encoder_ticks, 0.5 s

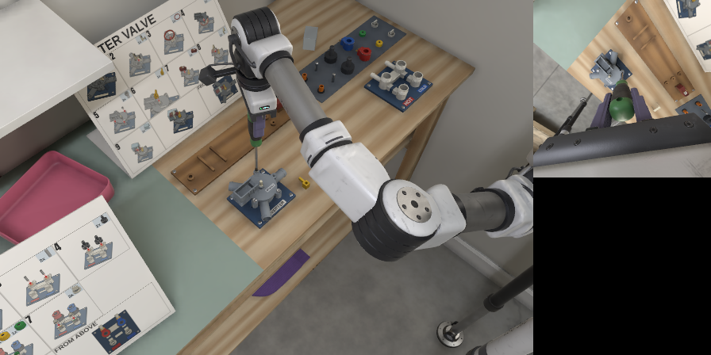R joints -71 111 82 87 71 99 -79, 729 228 221, 1 2 -100, 87 -48 0, 31. Torso joints 614. Base. Camera 299 631 931, 38 -39 -84, -71 -70 0
1240,3311,2981,3034,2852,3171,1144,31,614,0,0,2048

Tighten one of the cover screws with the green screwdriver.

1240,3245,2922,3037,2903,3216,1903,22,613,0,0,2048
